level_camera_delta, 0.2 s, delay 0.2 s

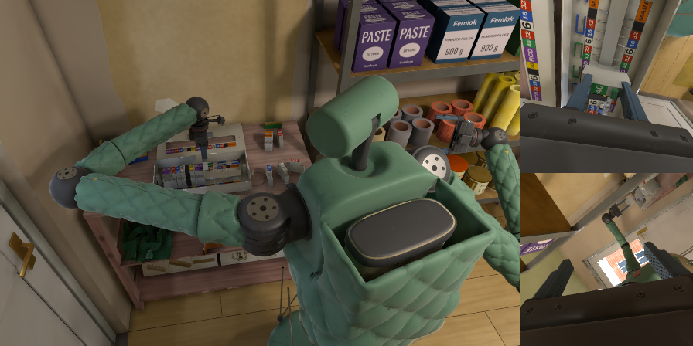R 614 867 1056, -99 -5 13, -10 92 -37, 110. L -243 987 1111, 0 100 0, 15 0 -99, 44. Base. Camera 1139, -2 71 71, 100 2 0

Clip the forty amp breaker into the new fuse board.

R500500500500500500500 L502507501500500500488 B500500500
